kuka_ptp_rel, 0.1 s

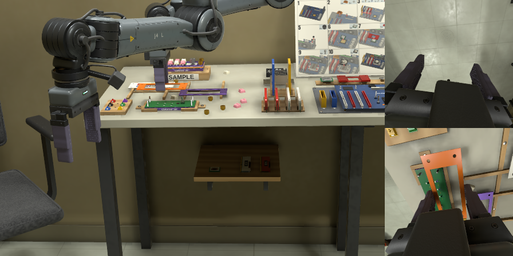R joints -10 5 -24 98 -8 -86 16, 330 -109 65, 0 0 -100, 27 -96 0, 59. L joints -1 2 70 101 5 -103 -75, 166 627 169, 0 0 -100, 0 -100 0, 94. Torso joints 583. Base. Camera -470 1595 616, 36 -87 -35, -93 -37 -5

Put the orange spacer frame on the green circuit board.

R: PTP_REL {A1 -0.58, A2 0.86, A3 -2.09, A4 0.62, A5 0.86, A6 0.30, A7 1.35}
R: GRIP(53.2)
